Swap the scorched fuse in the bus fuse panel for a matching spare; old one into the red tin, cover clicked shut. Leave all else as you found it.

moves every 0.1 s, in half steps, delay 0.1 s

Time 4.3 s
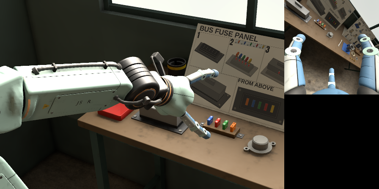C530 R526631461550558564585483450142t500418647i571541647m429541647e431577365

hold
B504500500
B515500500
B529500500
B543500500
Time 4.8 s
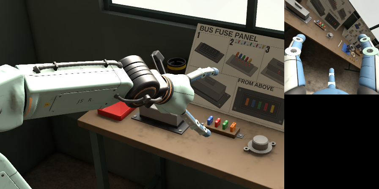C530 R526630464550558564585483450142t500418647i571541647m429541647e431577367

B553500500
B557500500
B559500500
B557500500
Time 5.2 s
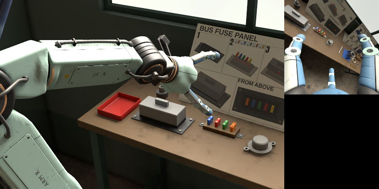C530 R530630488550558564585483450142t500418647i571541647m429541647e435577388

B550500500
B540500501
B527500501
B513500500
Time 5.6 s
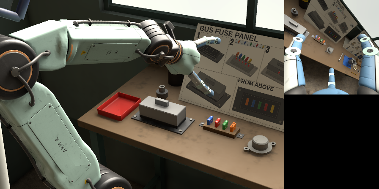C530 R534631509550559564585483450142t500418647i571541647m429541647e439577410

hold
hold
hold
hold
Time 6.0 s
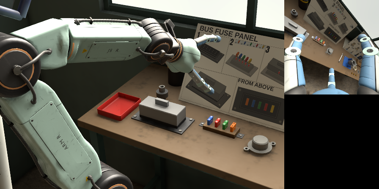C530 R534630509550558564585483450142t500418647i571541647m429541647e440577413

hold
hold
R497506506500500506500t500502500i498499500m502499500
R494514517498500513500t500512500i490494500m510494500
